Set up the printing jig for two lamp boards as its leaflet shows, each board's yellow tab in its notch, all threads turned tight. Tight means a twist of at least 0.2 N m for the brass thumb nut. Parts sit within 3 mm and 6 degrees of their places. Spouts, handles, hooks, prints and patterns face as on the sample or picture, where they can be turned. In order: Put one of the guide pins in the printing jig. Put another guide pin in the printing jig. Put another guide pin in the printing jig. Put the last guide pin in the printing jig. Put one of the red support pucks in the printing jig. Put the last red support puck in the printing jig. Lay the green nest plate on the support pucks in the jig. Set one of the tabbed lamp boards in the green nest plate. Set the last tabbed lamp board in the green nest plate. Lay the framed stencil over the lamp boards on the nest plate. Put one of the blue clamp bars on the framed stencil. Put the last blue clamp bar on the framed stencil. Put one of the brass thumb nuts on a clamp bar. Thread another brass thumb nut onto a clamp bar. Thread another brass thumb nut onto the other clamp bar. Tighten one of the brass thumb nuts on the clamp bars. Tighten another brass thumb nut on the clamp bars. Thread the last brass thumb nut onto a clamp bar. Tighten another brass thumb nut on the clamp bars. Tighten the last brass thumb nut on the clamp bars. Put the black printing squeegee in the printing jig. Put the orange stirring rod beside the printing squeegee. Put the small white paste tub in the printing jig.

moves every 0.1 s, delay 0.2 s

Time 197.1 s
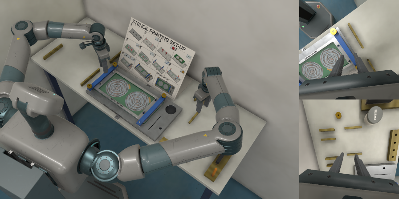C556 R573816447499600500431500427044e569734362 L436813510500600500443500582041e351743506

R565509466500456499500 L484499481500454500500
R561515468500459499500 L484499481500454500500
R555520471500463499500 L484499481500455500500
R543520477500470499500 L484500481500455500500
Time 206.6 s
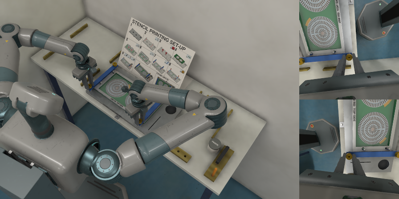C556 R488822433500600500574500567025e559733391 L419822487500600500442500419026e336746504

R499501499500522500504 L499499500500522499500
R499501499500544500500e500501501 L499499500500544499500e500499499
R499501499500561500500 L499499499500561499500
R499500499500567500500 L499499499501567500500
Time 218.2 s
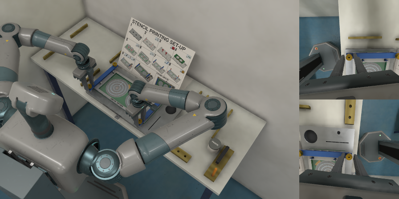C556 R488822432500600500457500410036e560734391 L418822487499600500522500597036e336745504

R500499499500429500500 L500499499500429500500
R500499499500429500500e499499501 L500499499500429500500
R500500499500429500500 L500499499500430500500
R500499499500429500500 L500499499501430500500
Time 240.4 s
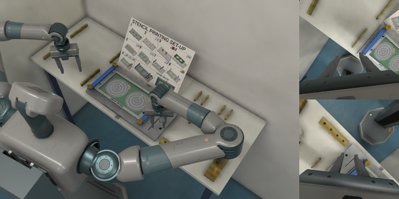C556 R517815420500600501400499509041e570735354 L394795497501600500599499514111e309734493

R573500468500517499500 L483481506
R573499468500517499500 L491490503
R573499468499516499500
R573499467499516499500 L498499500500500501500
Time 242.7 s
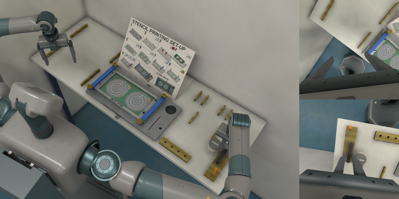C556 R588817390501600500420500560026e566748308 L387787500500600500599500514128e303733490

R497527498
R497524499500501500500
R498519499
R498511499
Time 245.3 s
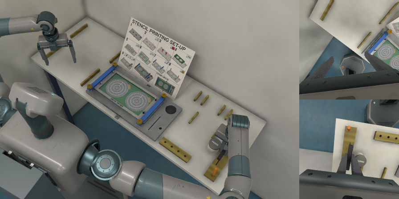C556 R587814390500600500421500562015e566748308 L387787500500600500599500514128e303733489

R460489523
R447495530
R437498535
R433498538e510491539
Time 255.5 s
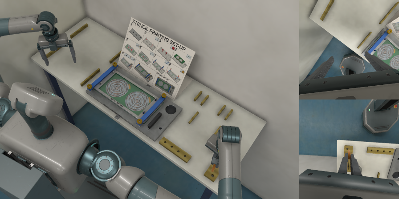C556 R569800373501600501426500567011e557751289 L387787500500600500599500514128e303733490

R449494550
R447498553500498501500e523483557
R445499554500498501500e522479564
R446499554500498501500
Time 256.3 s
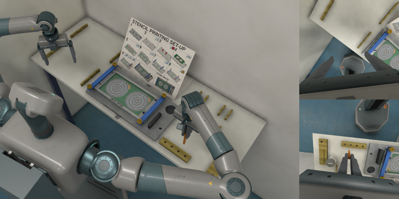C556 R535798408501600499423501564011e570739329 L387787500500600500599500514128e303733490

R449512550501498501500e498488578
R456521543501498501500
R465527534
R477525521
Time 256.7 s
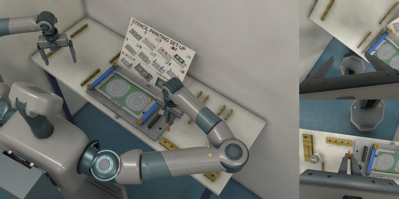C556 R520802423501600499422501563011e570735355 L387787500500600500599500514128e303733490

R488520511
R495511504
hold
hold
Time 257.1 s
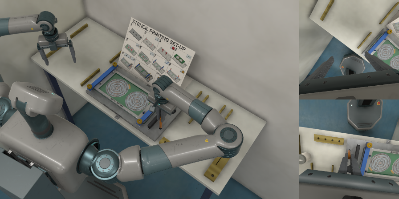C556 R514809429501600500422500562011e569737364 L387787500500600500599500514128e303733489

hold
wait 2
R501501499
R501503499
R501505499
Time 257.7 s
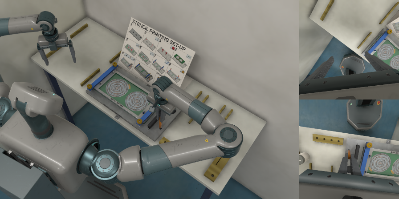C556 R514810429500600500422500562011e569738364 L387787500500600500599500514128e303733489

R500506499
R500506499
R500506499
R500506499
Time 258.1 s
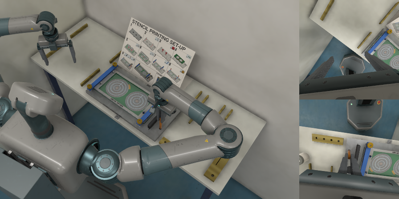C556 R515812429500600500422500562011e569739364 L387787500500600500599500514128e303733489

R500506499
R500506499
R499507499
R499507499
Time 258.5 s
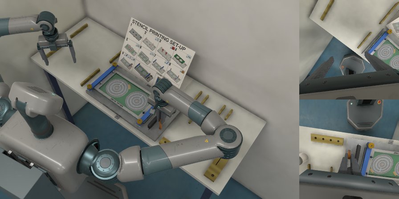C556 R515814429500600500422500562011e570740364 L387787500500600500599500514128e303733489

R499506499
hold
hold
hold
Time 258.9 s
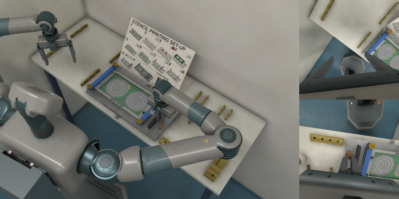C556 R515816429501600500422500562011e570741364 L386787500500600500599500514128e303733489

R500500499
hold
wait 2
R500499499
hold
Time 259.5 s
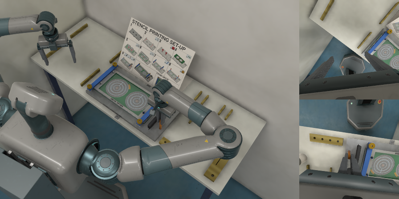C556 R515816429500600500422500562011e570741364 L387787500500600500599500514128e303733489

hold
hold
R499499499500500500516
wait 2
R500497499
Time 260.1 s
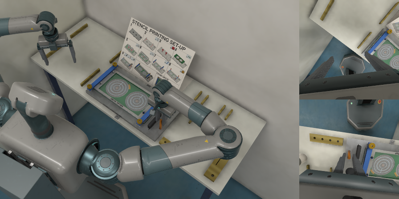C556 R515816429500600500422500562027e570741364 L387787500500600500599500514128e303733489

R500492499
R500483499
R500474499
R504473497500498500500
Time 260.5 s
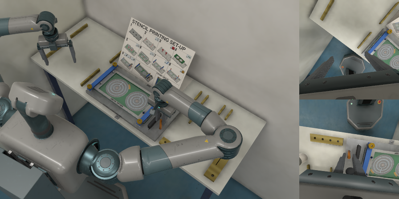C556 R515813429500600500422500562027e570740364 L387787500500600500599500514128e303733489

R510479495499496500500
R524488489499492500500
R540495483500488500500
R556498477500483500500
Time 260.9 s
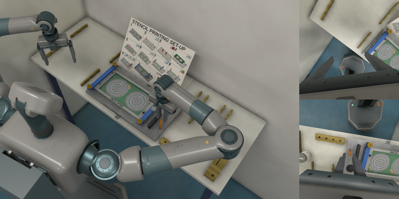C556 R519806427500600500418500558027e570737361 L386787500500600500599500514128e303733489

R568501472500480500540e504511439
R574504470500477500540e501511439
R576508469500476500540e498510444
R577512469500476499513
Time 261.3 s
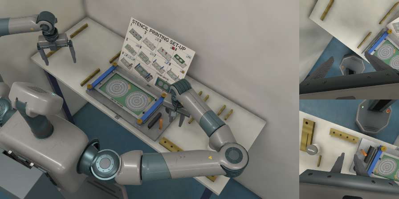C556 R542807419499600500407499537078e571741341 L387787500500600500599500514128e303733489

R577515469500476499500
R573517470500477499500
R567517472500479499500
R554514477500483499500
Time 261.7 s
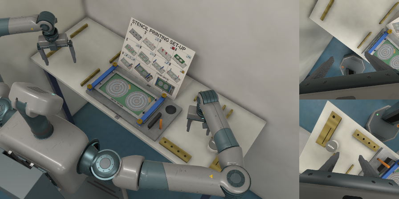C556 R564811410499600500401499514080e570745325 L387787500500600500599500514128e303733489

R539510484500487499500
R523506491500492499500
R511502496
hold
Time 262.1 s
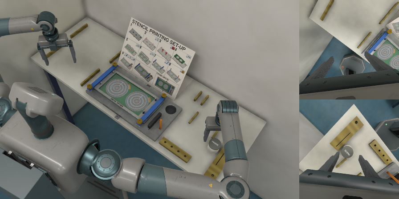C556 R580815404499600500400499497080e569747319 L387787500500600500599500514128e303733489

R500499499
hold
hold
R499502499
R499506500
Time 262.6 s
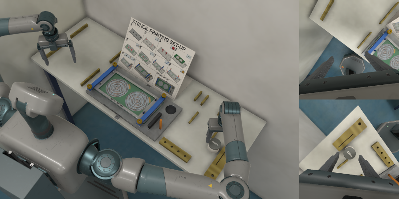C556 R581816404500600500400500496080e569747319 L387787500500600500599500514128e303733490

R498513499
R498519500
R498524499
R498525499
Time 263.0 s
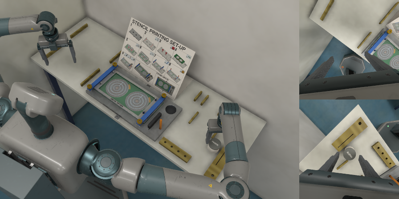C556 R580821404500600500400500496080e569748319 L387787500500600500599500514128e303733490

R498520499
R498514500
R499507500501500499500
hold
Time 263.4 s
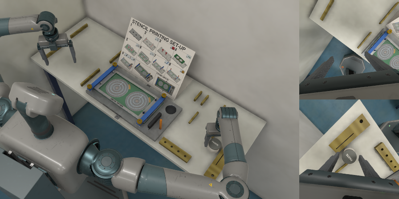C556 R580827404500600500400500496080e569750320 L387787500500600500599500514128e303733489

R499500499
hold
hold
R499498499500500500470
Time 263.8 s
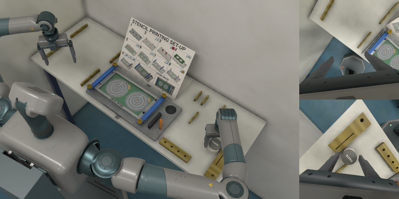C556 R580828404500600500400500496080e569750319 L387787500500600500599500514128e303733489

hold
hold
hold
hold
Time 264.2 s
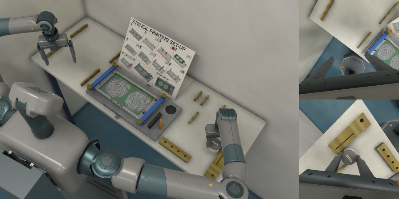C556 R580828403500600500400500496058e569750319 L387787500500600500599500514128e303733489

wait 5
R498492500
R498486500
R498474500
R497464501e500491503
R492457507e501488508
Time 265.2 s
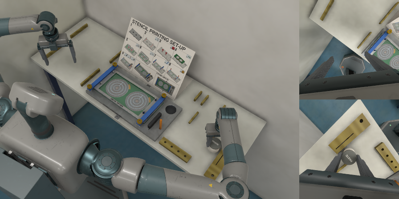C556 R580823404500600500400500496058e569749319 L387787500500600500599500514128e303733489

R485458515
R473467527
R464478537500499500500
R455488546
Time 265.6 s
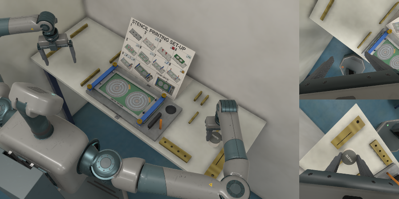C556 R576812408500600501400501496058e570746322 L387787500500600500599500514128e303733489

R450494552e506491556
R447497554500499500500e504491561
R446498555500498500500e501491565
R445498555e497492569
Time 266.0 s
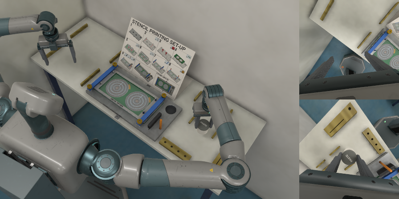C556 R558809426501600500400501495058e572743340 L387787500500600500599500514128e303732490

R446499555e494494568
R447504553501499501500e490496568
R450511551e487499566
R457521543501499500500
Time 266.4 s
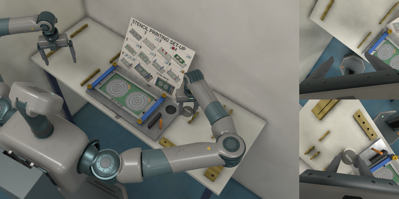C556 R543810443500600500400500494058e570740362 L387787500500600500599500514128e303733489

R466526534
R477524522501499500500
R487518512
R495510505
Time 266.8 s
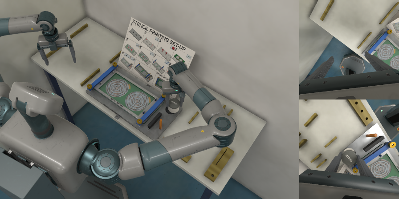C556 R529819456500600500400500493058e566742378 L387787500500600500599500514128e303733489

hold
hold
hold
hold
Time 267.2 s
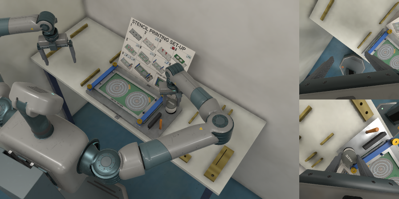C556 R529821457500600501400500492058e565744380 L387787500500600500599500514128e303733489

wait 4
R501499498
R501500498500499500500
R501502498
R501504499
R500505499
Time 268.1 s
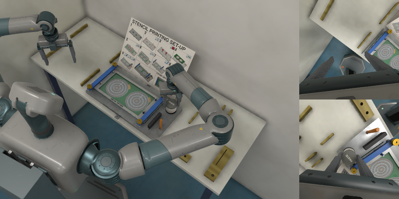C556 R529821457500600500400500492058e566744380 L387787500500600500599500514128e303733489

R500505499
R499505499
R499505499
R500505499
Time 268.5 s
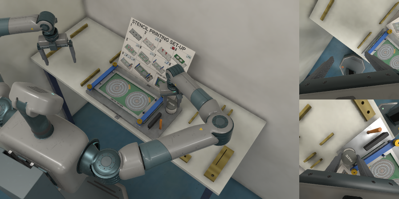C556 R529823457500600500400500491058e566746380 L387787500500600500599500514128e303733489

R500505498
R500505498
R500505498
R500505499
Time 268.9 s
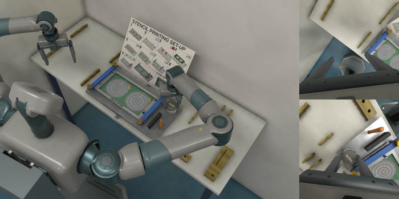C556 R529826457500600501400500491058e566747380 L387787500500600500599500514128e303733489

R500505499
R500504499
hold
hold
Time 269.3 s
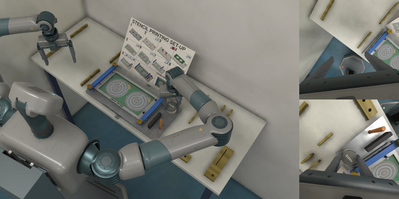C556 R529827457500600501400500491058e566747380 L386787500500600500599500514128e303733489

R500499499
hold
hold
hold
R500498499
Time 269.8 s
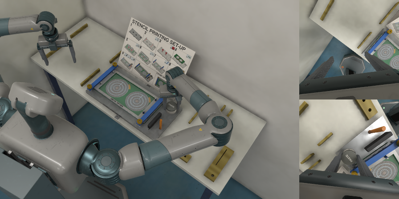C556 R529827457500600500400500491058e565747380 L387787500500600500599500514128e303733489

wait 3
R500498499500500500516
R500499499
hold
R499499498
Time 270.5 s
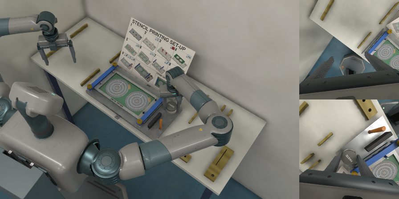C556 R529827457500600500400500491074e566747380 L387787500500600500599500514128e303733489

R499497497
R498488493
R498477487
R496465477
R495458468
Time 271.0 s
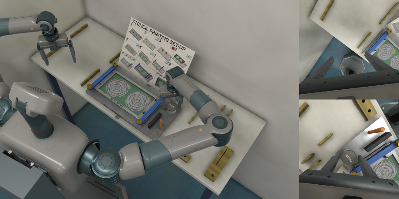C556 R529824455500600500400500491074e566746379 L387787500500600500599500514128e303733489

R494455461
R493454457499500500540
R493454455499500500540
R492454455499500500540e504479467
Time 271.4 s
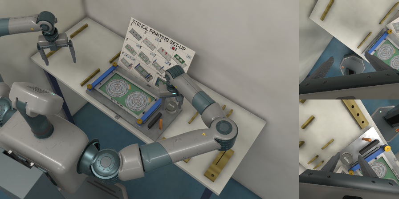C556 R528811446500600501400500491074e569740369 L387787500500600500599500514128e303733489

R493455457
R493457462
R495464469
R496473478
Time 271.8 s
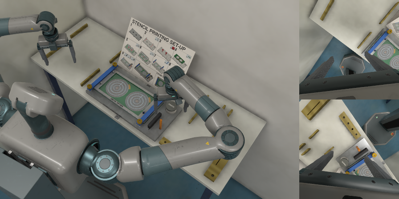C556 R525795430501600501400501491128e570734357 L387787500500600500599500514128e303733489

R497483487
hold
hold
hold
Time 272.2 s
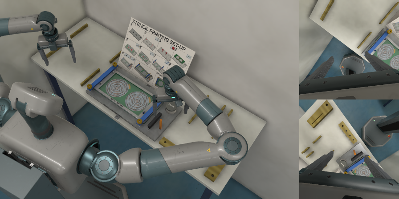C556 R524788424500600500400500491128e570731353 L387787500500600500599500514128e303733489

hold
hold
hold
hold
